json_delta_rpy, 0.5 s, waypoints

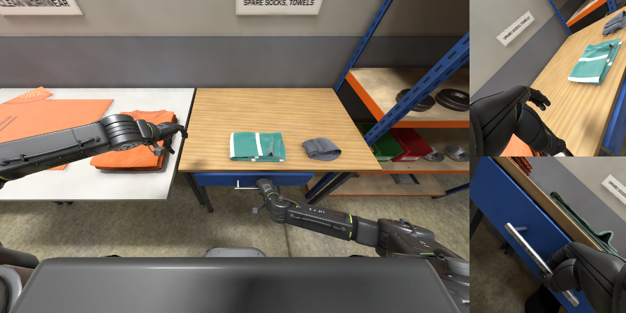R 416 -112 724, 25 5 -97, 95 19 26, 0, tips 14 39 102, 20 44 106, 4 32 100, -8 34 50, -18 33 45. L 484 200 972, 12 -6 -99, -90 42 -13, 60, tips 12 -3 104, 20 -76 105, 5 -76 105, -8 -34 55, -18 -33 50. Base. Head 0 55. Camera 128 0 1402, 57 0 -82, 0 -100 0

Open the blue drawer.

{"right": {"position": {"x": -102.9, "y": 1.1, "z": 1.6}, "rotation": {"roll": 0.0, "pitch": 0.0, "yaw": 0.2}, "thumb": {"thumb_x": 3.3, "thumb_y": 26.0, "thumb_z": -16.4}, "index": {"index_x": -5.2, "index_y": -17.7, "index_z": -9.5}, "middle": {"middle_x": -1.0, "middle_y": -5.8, "middle_z": -4.2}, "ring": {"ring_x": 0.0, "ring_y": 1.0, "ring_z": -2.6}, "little": {"little_x": -0.2, "little_y": 1.7, "little_z": -2.1}}, "left": {"position": {"x": -1.9, "y": 0.4, "z": 0.5}, "rotation": {"roll": 0.0, "pitch": -0.1, "yaw": 0.0}, "grip": 0.74, "index": {"index_x": 0.0, "index_y": -0.2, "index_z": 0.0}, "middle": {"middle_x": 0.0, "middle_y": -0.2, "middle_z": 0.0}, "little": {"little_x": -0.2, "little_y": 0.4, "little_z": -0.6}}, "base": {"forward": -0.6, "left": 0.1, "turn_left": 0.0}, "head": {"pan": -0.2, "tilt": 0.0}}
